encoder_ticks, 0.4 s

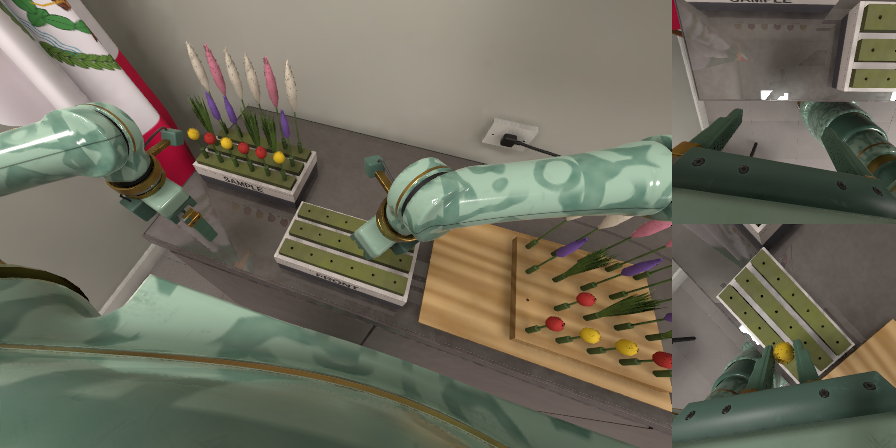R joints 91 16 -107 119 82 -75 75, 349 33 200, 19 28 -94, 85 -53 1, 27. L joints -35 76 24 139 100 -101 59, 276 373 203, 6 -1 -100, -24 -97 0, 110. Torso joints 386. Base. Camera 114 21 641, 48 16 -86, 31 -95 0
3087,2227,826,3406,2983,1192,2898,27,1647,2917,2319,3627,3180,902,2722,110,386,0,0,2048

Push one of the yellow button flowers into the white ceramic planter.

3052,2043,863,3216,3049,1230,2681,22,1647,2915,2320,3627,3181,902,2720,110,386,0,0,2048
